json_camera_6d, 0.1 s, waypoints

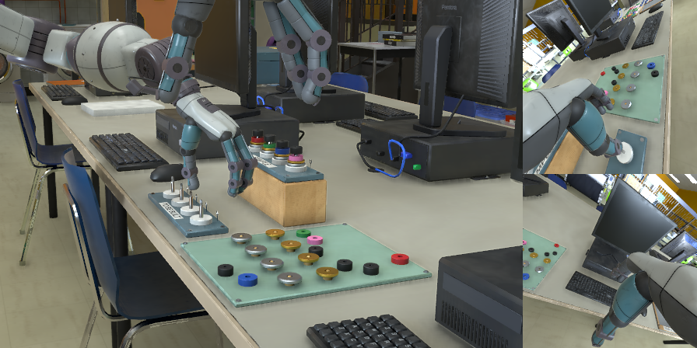R -23 -90 749, -1 97 23, 98 -4 19, 119, tips 21 -14 152, 30 130 154, 6 130 155. L -88 17 1379, 2 97 23, -89 -9 44, 70, tips 22 -13 153, 34 -103 155, 9 -104 154. Base. Camera 428, 1 -97 -23
{"right": {"position": [-0.023, -0.090, 0.749], "rotation": [-0.196, -0.227, 0.954, 0.981, -0.039, 0.192], "gripper": 0.119, "thumb": [0.021, -0.014, 0.152], "index": [0.030, 0.130, 0.154], "middle": [0.006, 0.130, 0.155]}, "left": {"position": [-0.088, 0.017, 1.379], "rotation": [-0.448, 0.217, -0.867, -0.894, -0.088, 0.440], "gripper": 0.070, "thumb": [0.022, -0.013, 0.153], "index": [0.034, -0.103, 0.155], "middle": [0.009, -0.104, 0.154]}, "base": [0.000, 0.000, 0.000]}

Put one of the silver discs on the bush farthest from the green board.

{"right": {"position": [-0.022, -0.090, 0.750], "rotation": [-0.196, -0.228, 0.954, 0.981, -0.038, 0.192], "gripper": 0.119, "thumb": [0.021, -0.014, 0.152], "index": [0.030, 0.130, 0.154], "middle": [0.006, 0.130, 0.155]}, "left": {"position": [-0.079, 0.020, 1.366], "rotation": [-0.404, 0.217, -0.889, -0.915, -0.071, 0.398], "gripper": 0.058, "thumb": [0.022, -0.020, 0.153], "index": [0.034, -0.096, 0.155], "middle": [0.009, -0.096, 0.154]}, "base": [0.000, 0.000, 0.000]}
